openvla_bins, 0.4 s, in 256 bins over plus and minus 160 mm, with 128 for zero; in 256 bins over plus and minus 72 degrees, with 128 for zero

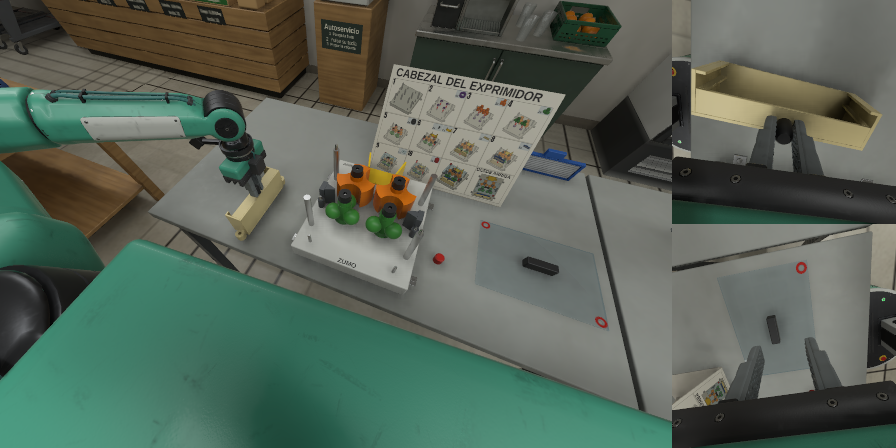R 555 29 361, 0 54 84, -38 78 -50, 44. L -213 -94 621, 0 54 84, 32 -80 51, 17. Base. Camera 1386, 0 -54 -84

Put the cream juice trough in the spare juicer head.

128 128 128 128 128 128 102 144 105 70 128 136 139 1 128 128 128
